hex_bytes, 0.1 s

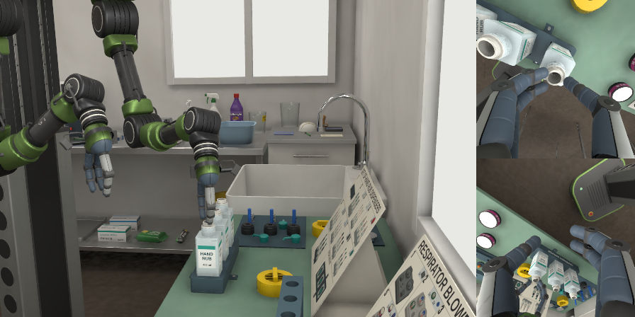R -331 310 1178, 0 100 0, -58 0 82, 41, tips 0 -30 145, 12 29 147, -12 28 146. L -83 401 1230, -1 100 3, 20 3 -98, 21, tips 0 20 145, 12 -18 147, -12 -18 147. Base. Camera 592, 0 20 98, 100 2 0

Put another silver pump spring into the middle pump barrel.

800800800800800800AC1800800800800800800800800800800800800800800800C7E800800800800800800800800800800800800
